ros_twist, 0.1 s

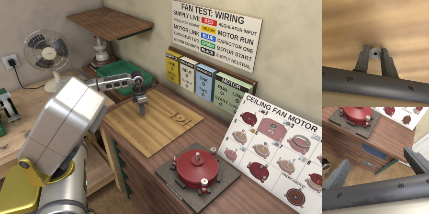R 269 -259 263, 66 46 -59, 74 -52 42, 110. L 363 530 31, 0 0 -100, 8 -100 0, 23. Base. Camera 267 -515 831, 15 78 -60, 97 -24 -7

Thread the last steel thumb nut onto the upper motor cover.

right_twist: {linear: {x: 0.000, y: 0.000, z: 0.000}, angular: {x: 0.00, y: 0.00, z: 0.00}}
right_gripper: {position: 0.110}
left_twist: {linear: {x: 0.000, y: 0.000, z: 0.024}, angular: {x: 0.00, y: 0.00, z: 0.00}}
left_gripper: {position: 0.000}
cmd_vel: {linear: {x: 0.000, y: 0.000}, angular: {z: 0.00}}
